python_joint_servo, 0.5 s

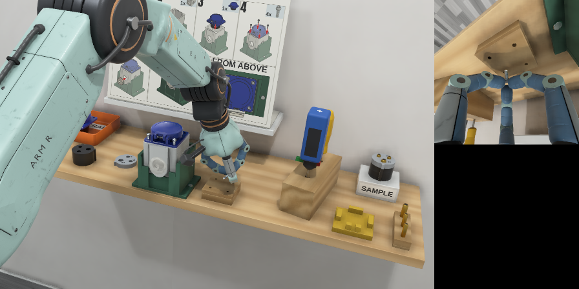R joints 7 35 81 -14 35 -24, 634 -120 47, 32 -20 -93, 85 49 19, 4, tips 0 -11 133, 10 6 133, -7 4 131. Torso joints 205. Base. Camera -260 -350 591, 85 26 -46, 32 -95 6
arm.servo_j([0.122, 0.617, 1.405, -0.248, 0.607, -0.425])
arm.gripper.move(0.004)
arm.move_thumb(0.000, -0.011, 0.133)
arm.move_index(0.010, 0.006, 0.133)
arm.move_middle(-0.007, 0.004, 0.131)
torso.move(0.205)
base.move(0.000, 0.000, 0.000)

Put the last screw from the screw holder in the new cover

arm.servo_j([0.100, 0.579, 1.558, -0.671, 0.374, -0.022])
arm.gripper.move(0.002)
arm.move_thumb(0.000, -0.009, 0.132)
arm.move_index(0.008, 0.003, 0.131)
